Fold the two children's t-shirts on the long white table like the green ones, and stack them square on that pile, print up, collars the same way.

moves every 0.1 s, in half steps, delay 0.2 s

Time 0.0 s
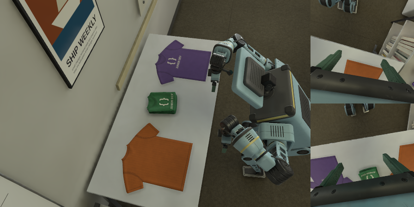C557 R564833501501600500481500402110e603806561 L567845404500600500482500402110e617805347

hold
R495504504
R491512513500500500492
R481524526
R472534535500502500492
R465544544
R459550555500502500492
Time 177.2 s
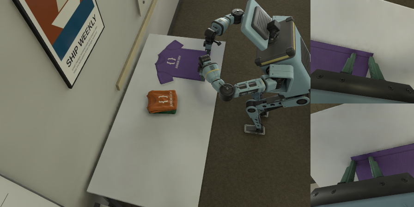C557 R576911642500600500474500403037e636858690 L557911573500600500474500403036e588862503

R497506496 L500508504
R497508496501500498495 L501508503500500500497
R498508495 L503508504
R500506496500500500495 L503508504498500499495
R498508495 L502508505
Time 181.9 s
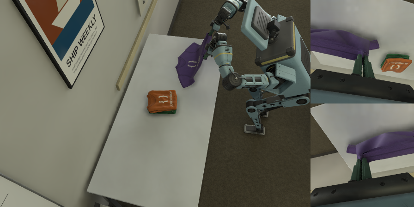C557 R572851639460591511475500403003e640826689 L554852578459591510474500403005e591829502

R451448515505500516500 L451448515506500515500
R452448513505500516500 L451448515504500514500
R452448513503500515500e491490479 L452448513503500515500
R454448514504500514500 L453446515505500516500
R451448515506500515500 L450446516505500516500
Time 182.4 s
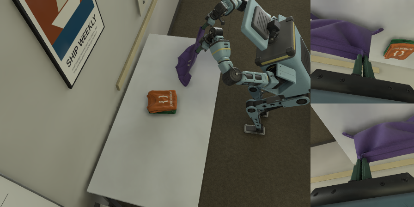C557 R559839642448584513475500403003e639822685 L542839582449585513474500403005e592825507

R447446514507500517500 L446448516505500516500
R444450515504500518500 L443448517505500516500
R441450516504500518500 L443448517507500517500
R445448518505500516500 L446448516506500519500
R452446513505500516500 L451446515504500518500
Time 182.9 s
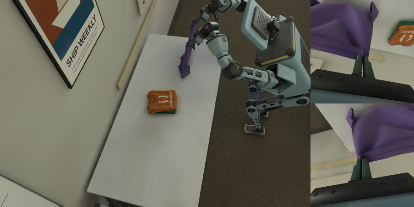C557 R545825646437576516475499403003e636818677 L528825586437576517474500403005e593820515

R463446510505500516500 L464446512505500516500
R476448507505500516500 L476448507506500515500
R488450505506500515500 L486450504504500514500
R496452500505500512500 L496452503502500513500e512478507
R497456501503500511500 L499456502503500511500e512478502
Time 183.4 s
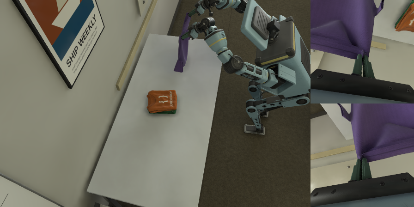C557 R534811649427565519475500403003e634814668 L517811588427565519474500403005e595816524

R498460499501500510500 L498460499504500509500
R500466500502500508500 L497466501502500508500
R500472500503500506500 L499470502501500507500
R500478500502500505500 L502478501502500505500
R500484500 L500484500
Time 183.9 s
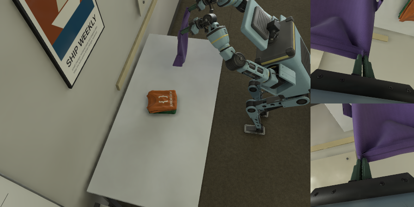C557 R534799649421558521475500403003e636809665 L517799589421558521474500403005e599810526

R500490500 L498492499501500503500
hold
hold
hold
hold
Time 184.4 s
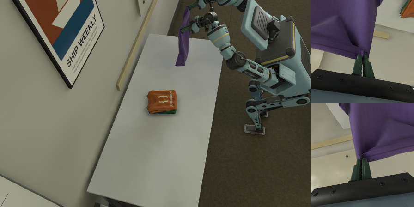C557 R534797649420557521475500403003e636808664 L517797589420556521474500403005e599810526

hold
hold
hold
hold
hold
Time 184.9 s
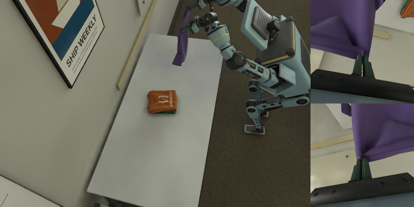C557 R534797649420557521475500403003e636808664 L517797589420556521474500403005e599810526

hold
hold
hold
hold
hold
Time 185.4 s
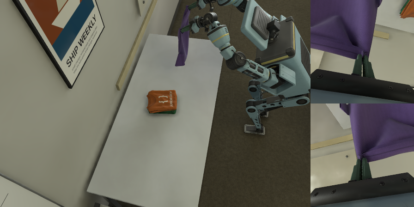C557 R534797649420557521475500403003e636808664 L517797589420556521474500403005e599810526

hold
hold
hold
hold
hold
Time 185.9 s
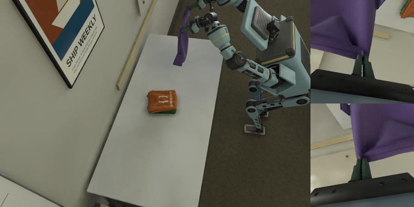C557 R534797649420557521475500403003e636808664 L517797589420556521474500403005e599810526

hold
hold
hold
hold
hold
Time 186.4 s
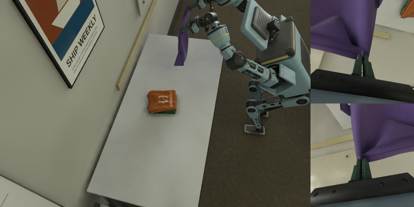C557 R534797649420557521475500403003e636808664 L517797589420556521474500403005e599810526

hold
hold
hold
hold
hold
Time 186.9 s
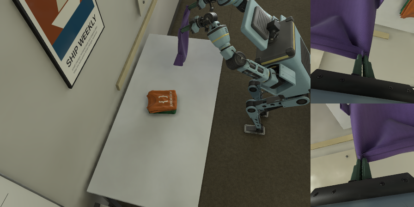C557 R534797649420557521475500403003e636808664 L517797589420556521474500403005e599810526

hold
hold
hold
hold
hold
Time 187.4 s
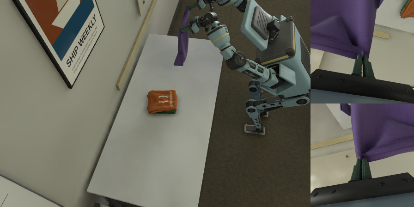C557 R534797649420557521475500403003e636808664 L517797589420556521474500403005e599810526

hold
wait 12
R503500499 L504498497
R508500498500498500500 L509498496501500498500
R515498497498498499500 L516498495502502496500
R519498494496498498500 L521498495
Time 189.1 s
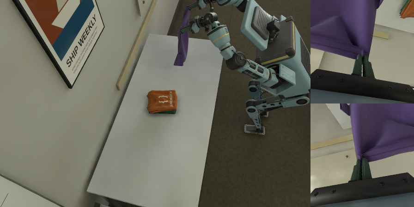C557 R534797649420557521475500403003e636808664 L517797588420556521474500403005e599810526

R525498491496496498500 L524498493502504496500
R530498491496494498500 L530498491503504495500
R534498491496494498500 L535498490503506495500
R537498490495494497500 L538496489503506495500
R539498487496494495500 L538498489503506495500
